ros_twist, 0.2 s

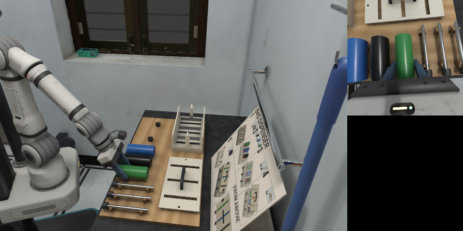R 377 -229 870, 44 -20 -87, -40 -92 0, 47. Base. Camera 337 -987 1551, 24 82 -51, 96 -28 0

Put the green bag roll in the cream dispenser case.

twist: {linear: {x: -0.001, y: 0.001, z: 0.035}, angular: {x: 0.00, y: 0.00, z: 0.00}}
gripper: {position: 0.039}
cmd_vel: {linear: {x: 0.000, y: 0.000}, angular: {z: 0.00}}
